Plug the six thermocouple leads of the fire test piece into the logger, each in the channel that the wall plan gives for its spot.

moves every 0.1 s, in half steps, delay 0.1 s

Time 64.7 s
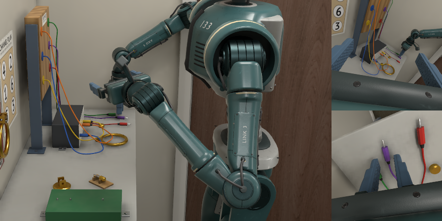C520 R465690749501600500493500400025e526592762 L467610608453506588587483547110e548651534

R498526501
R500516500500500500474
hold
hold
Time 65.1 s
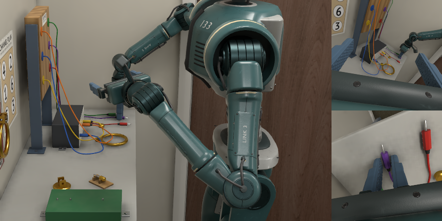C520 R465693749500600500493500400011e524593761 L467610608453506588587483547110e548651534

hold
R500498500500498500500
R500484500500486500500
R499468498500472500500
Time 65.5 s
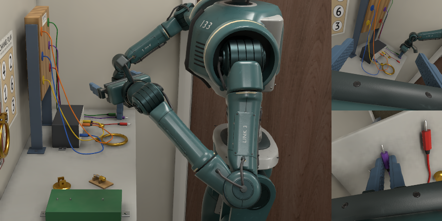C520 R465690749500600500500500400010e525593762 L467610608453506588587483547110e548651534

R498458494501454502500
R496454491501438502500
R493452488502424499500
R489454483502416499500
